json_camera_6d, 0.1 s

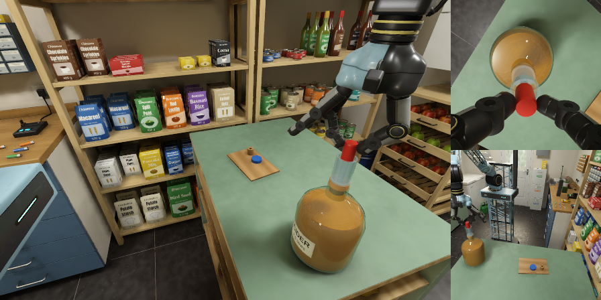R 251 -18 421, 0 84 55, -77 -35 53, 19, tips 0 -22 176, 30 109 170, 0 21 178, -30 99 173. Camera 550, -3 -86 -52
{"arm": {"position": [0.251, -0.018, 0.421], "rotation": [-0.637, 0.423, -0.645, -0.771, -0.348, 0.533], "gripper": 0.019, "thumb": [0.000, -0.022, 0.176], "index": [0.030, 0.109, 0.170], "middle": [0.000, 0.021, 0.178], "ring": [-0.030, 0.099, 0.173]}}

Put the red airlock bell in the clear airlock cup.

{"arm": {"position": [0.250, -0.010, 0.426], "rotation": [-0.636, 0.425, -0.644, -0.771, -0.347, 0.533], "gripper": 0.005, "thumb": [0.000, -0.017, 0.174], "index": [0.030, 0.111, 0.169], "middle": [0.000, 0.013, 0.175], "ring": [-0.030, 0.100, 0.173]}}
